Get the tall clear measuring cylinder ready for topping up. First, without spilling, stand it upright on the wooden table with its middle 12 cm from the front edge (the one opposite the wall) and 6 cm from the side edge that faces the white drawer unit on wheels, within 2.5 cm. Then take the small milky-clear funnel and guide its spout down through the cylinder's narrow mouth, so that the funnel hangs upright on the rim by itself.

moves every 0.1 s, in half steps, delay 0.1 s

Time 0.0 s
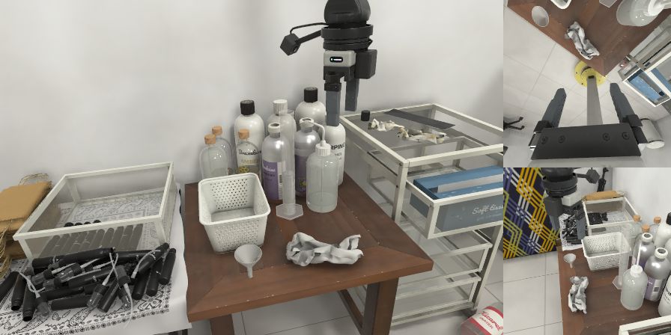C527 R536550372500600500556500583068

hold
R498500507
R493502516
R483504534
R474506553
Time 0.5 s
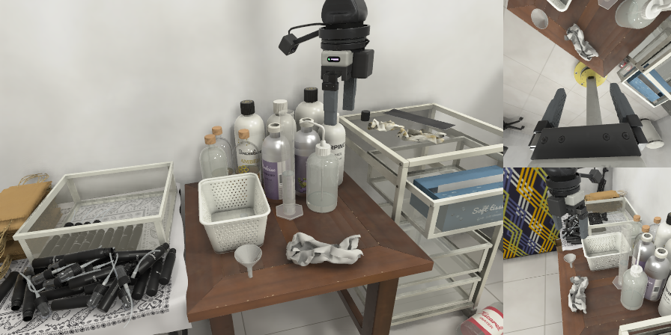C527 R535550375500600500556500583068

R466508571
R459510583
R458512590
R457512592
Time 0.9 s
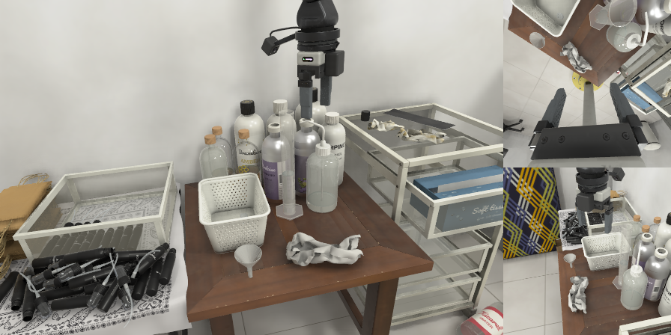C527 R527552390500600500556500583068

R458510585
R465508574
R473506558
R483504539
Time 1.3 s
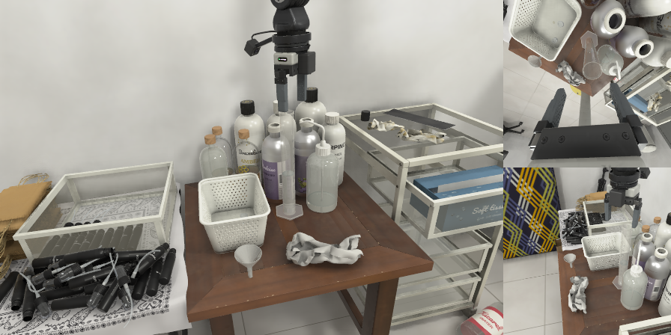C527 R519554408500600500556500583068

R489502521
hold
hold
R500502500
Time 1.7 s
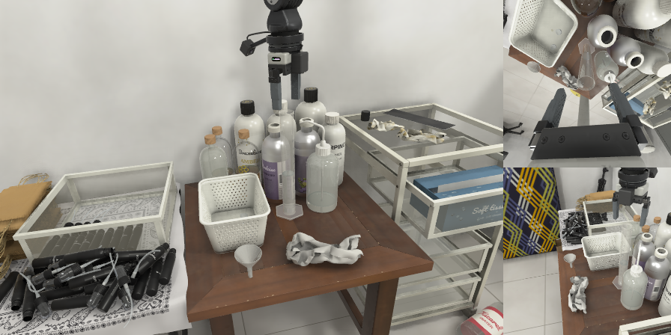C527 R518554412500600500556500583068

R500512500
R499522498
R499534498
R499544498
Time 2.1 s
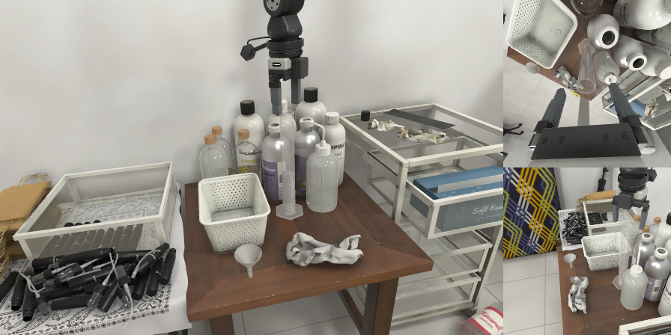C527 R517557412500600500556500583068

R499538498
R499526498
R500512500
hold
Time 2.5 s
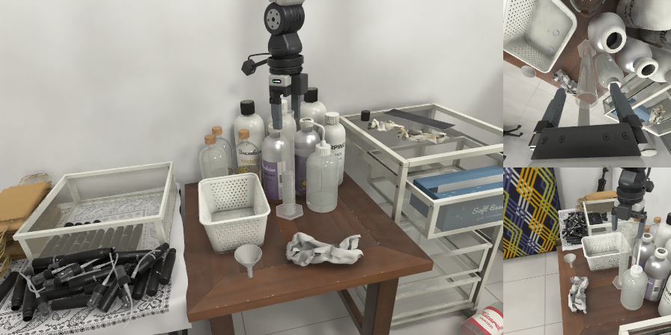C527 R517565411500600500556500583068

hold
R502500499500500500460
R500500500500500500460
R500500500500500500469
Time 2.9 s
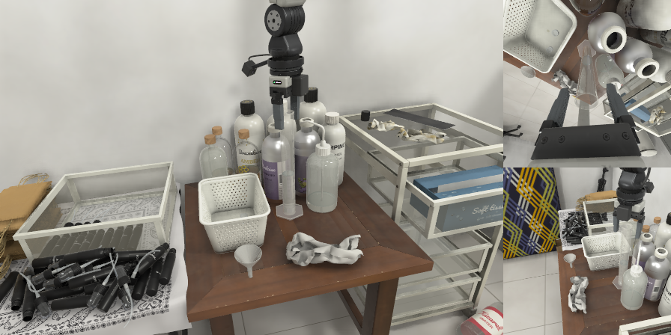C527 R518565411500600500556500583047

hold
R499500498500500500491
R500500500500500500490
R500500500500500500490
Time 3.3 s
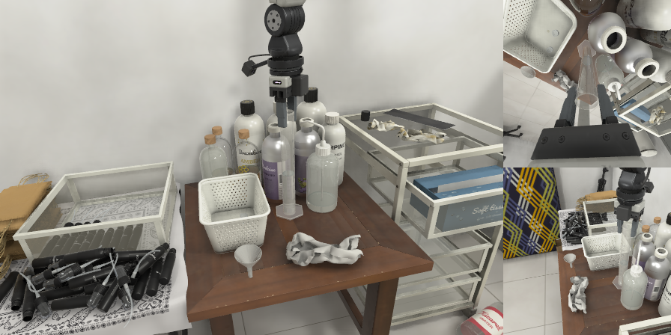C527 R517565411500600500556500583031

hold
hold
R500492500
R500480500
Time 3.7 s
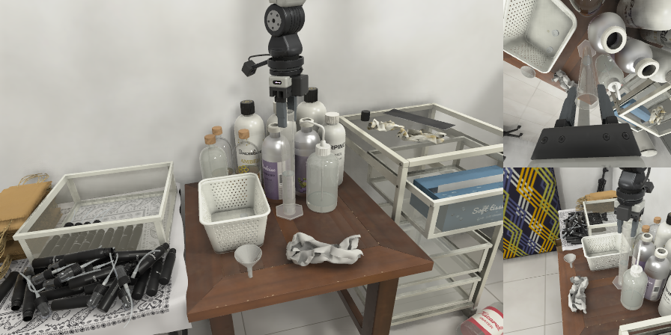C527 R517565411500600500556500583031

R500466500
R500456500
R500462500
R500474500
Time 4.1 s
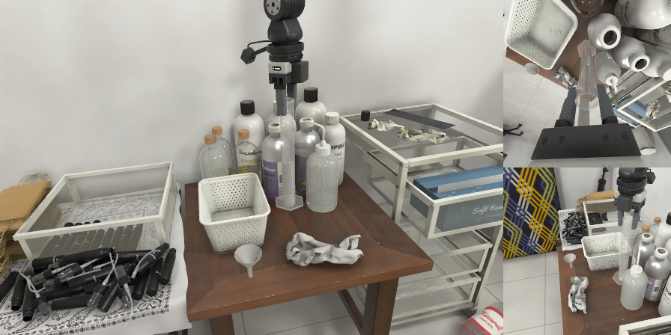C527 R518557411500600500556500583031

R500486500
hold
hold
hold
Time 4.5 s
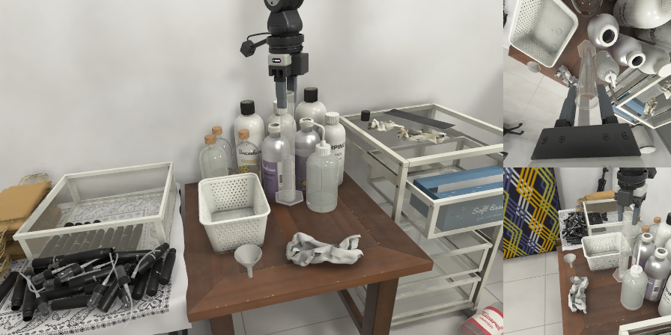C527 R518555411500600500556500583031

R503498492
R506496483
R512494465
R520492451
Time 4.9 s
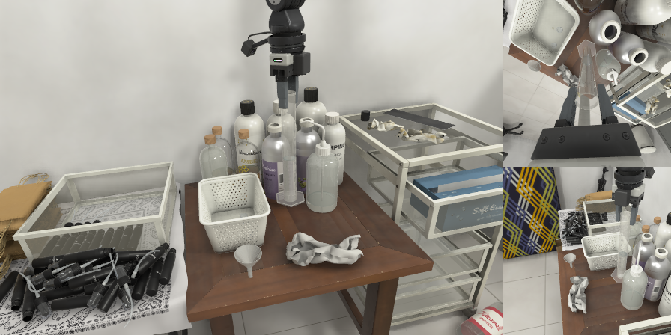C527 R518554409500600500556500583031

R530490439
R541488435
R556490439
R570492453
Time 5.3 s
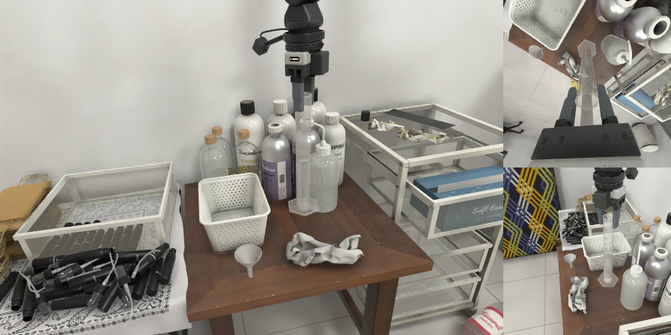C527 R525552396500600501556500583031

R581496470
R585500486499500498500
R587502496
R585504499
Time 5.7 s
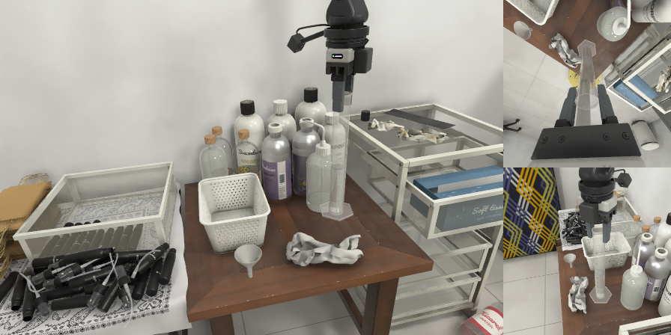C527 R543552390500600500556500583031

R577508500
R565516502
R546532501
R528544500
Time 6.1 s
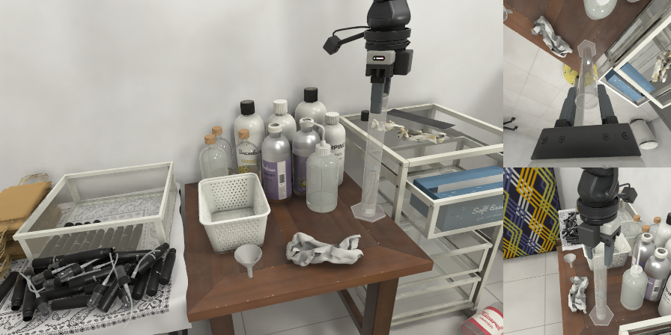C527 R558554390500600500556500583031

R513544499
R504538500
R500528500
R500518500500500500537
